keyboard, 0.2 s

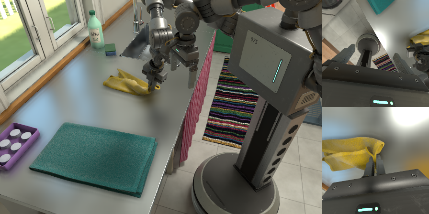R -42 766 988, -19 98 12, 83 22 -52, 7. L 78 522 740, 0 100 0, -46 0 89, 110. Camera 821, 0 67 74, 100 -1 0

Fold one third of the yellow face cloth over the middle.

R> d7 f17 s4 x3
